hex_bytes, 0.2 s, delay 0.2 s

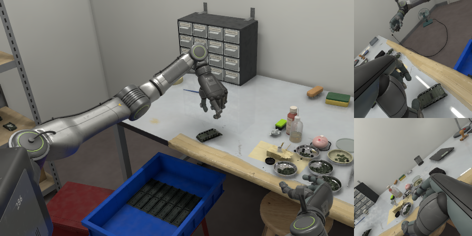R 286 718 813, -31 29 90, 94 0 33, 38, tips 18 17 148, 18 93 149, 8 52 88, -12 48 78, -25 47 71. L 75 737 1259, 0 100 0, -48 0 88, 31, tips 19 -22 130, 19 -90 131, 8 -52 88, -12 -48 79, -25 -46 70. Camera 837, -4 51 86, 100 8 0

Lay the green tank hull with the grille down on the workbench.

done
